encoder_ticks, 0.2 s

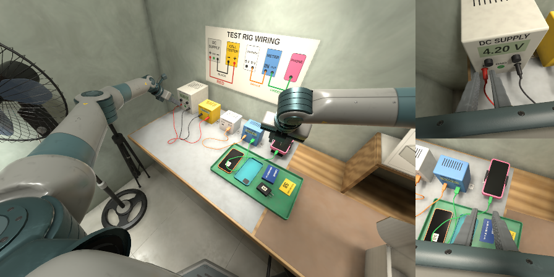R joints 103 22 -101 116 -112 86 105, 622 -53 1034, 50 -7 -86, -14 -99 0, 32. L joints 80 47 -90 39 -63 43 -38, 874 568 922, 64 -19 -74, -28 -96 0, 23. Torso joints 720. Base. Head 23 44. Camera 134 34 1449, 66 28 -69, 39 -92 0
3220,2294,895,3371,776,3025,3242,32,2956,2585,1019,2487,1326,2534,1616,23,720,0,0,2048,2308,2544

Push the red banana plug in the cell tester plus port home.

3220,2295,894,3371,776,3025,3241,32,3010,2690,978,2660,1270,2529,1721,39,720,0,0,2048,2308,2544
